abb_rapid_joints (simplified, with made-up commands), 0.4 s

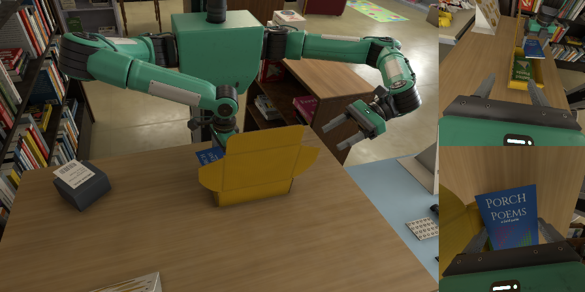R joints 116 29 -114 112 -72 72 -23, 507 -86 122, -1 0 -100, -99 -15 1, 104. L joints 97 59 -92 93 145 -64 -67, 613 212 237, 0 -85 -53, -100 0 -1, 70. Torso joints 510. Base. Camera 1120 -268 750, -71 20 -67, 25 97 3
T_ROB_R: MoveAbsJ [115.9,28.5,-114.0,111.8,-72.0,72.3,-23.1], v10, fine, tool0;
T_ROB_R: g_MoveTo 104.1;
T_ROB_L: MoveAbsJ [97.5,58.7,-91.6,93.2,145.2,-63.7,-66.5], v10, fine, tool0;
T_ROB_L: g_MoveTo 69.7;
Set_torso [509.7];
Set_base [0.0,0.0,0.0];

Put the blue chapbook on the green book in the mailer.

T_ROB_R: MoveAbsJ [112.6,17.3,-113.4,102.2,-71.4,70.1,-12.9], v300, fine, tool0;
T_ROB_R: g_MoveTo 94.9;
T_ROB_L: MoveAbsJ [97.5,58.7,-91.6,93.2,145.1,-63.6,-66.5], v10, fine, tool0;
Set_base [0.1,0.1,0.0];
